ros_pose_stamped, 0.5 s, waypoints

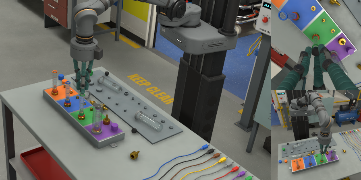R 664 203 178, 0 -1 -100, -99 -15 0, 20. Base. Camera 1232 1496 990, -46 -74 -50, -87 48 9
pose: {position: {x: 0.6639, y: 0.2032, z: 0.1775}, orientation: {x: 0.757, y: -0.653, z: 0.001, w: 0.003}}
gripper: {position: 0.0195}
base: {forward: 0.0000, left: 0.0000, turn_left: 0.000}

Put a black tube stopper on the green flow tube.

pose: {position: {x: 0.6640, y: 0.2024, z: 0.1540}, orientation: {x: 0.757, y: -0.653, z: 0.001, w: 0.003}}
gripper: {position: 0.0139}
base: {forward: 0.0000, left: 0.0001, turn_left: 0.000}
